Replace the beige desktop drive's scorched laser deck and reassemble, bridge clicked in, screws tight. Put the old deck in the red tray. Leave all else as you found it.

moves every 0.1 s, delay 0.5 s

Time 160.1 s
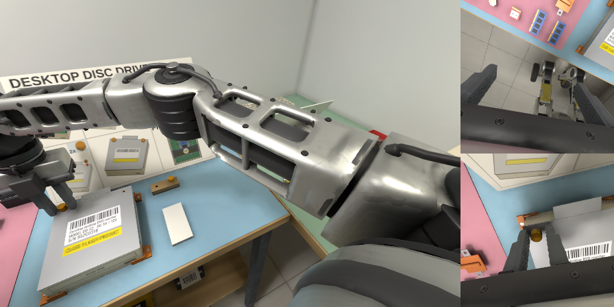C538 R411587314500600500577500563024e483528314 L398537251500600500576500565110e402484179 E460538

hold
R500500500500504500500
R500500500500525500500
R500500500500548500500
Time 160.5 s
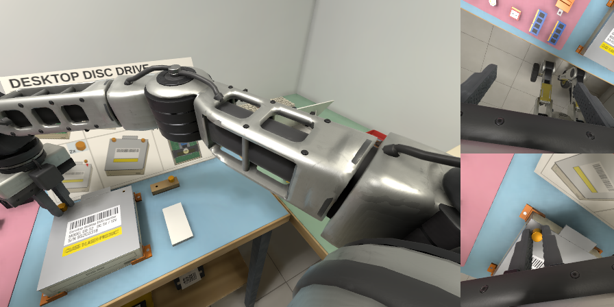C538 R411587314500600500521500598015e483529314 L398537251500600500576500565110e402484179 E460538

R500500500500559500500
R500500500500560500500
R500500501500561500500e500495499
R500500501500561500500
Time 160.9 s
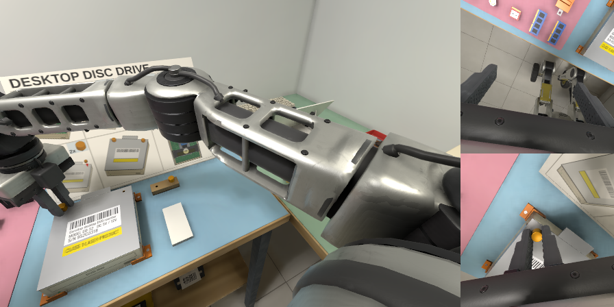C538 R411587314500600500533500594014e483529314 L398537251500600500576500565110e402484179 E460538

R501500501500561500500
R501500501500561500500
R501500501499561500500
R501500501499561500500
